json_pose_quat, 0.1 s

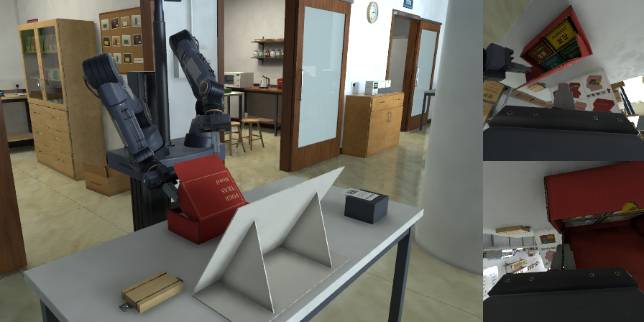R 453 -301 120, 90 -2 -44, 3 100 3, 2. L 461 -138 249, 42 -31 -85, 64 77 4, 0. Base. Camera 1352 -969 538, -66 71 -26, 73 68 1
{"right": {"position": [0.453, -0.301, 0.120], "rotation": [0.531, 0.023, 0.847, 0.004], "gripper": 0.002}, "left": {"position": [0.461, -0.138, 0.249], "rotation": [0.263, 0.332, 0.903, -0.077], "gripper": 0.000}, "base": [0.000, 0.000, 0.000]}

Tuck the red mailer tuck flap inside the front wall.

{"right": {"position": [0.453, -0.301, 0.119], "rotation": [0.526, 0.024, 0.850, 0.004], "gripper": 0.000}, "left": {"position": [0.455, -0.174, 0.243], "rotation": [0.240, 0.388, 0.884, -0.102]}}
